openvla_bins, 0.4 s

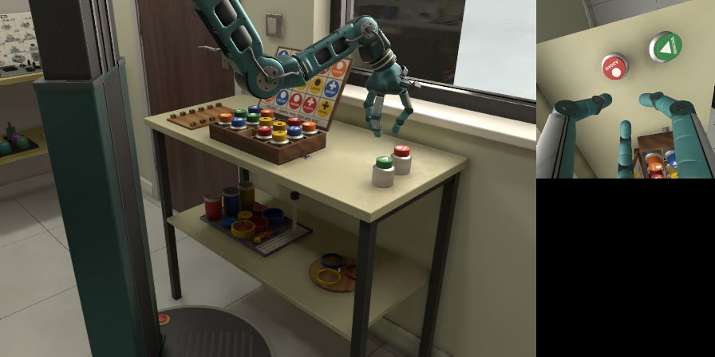R 284 -127 1229, 1 91 42, -100 1 0, 47, tips 0 -32 153, 27 16 153, -27 16 153. Base. Camera 498, -1 -91 -42

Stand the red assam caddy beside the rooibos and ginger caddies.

158 150 110 128 133 129 81 128 128 128 128 128 128 128 128 128 128 128 128
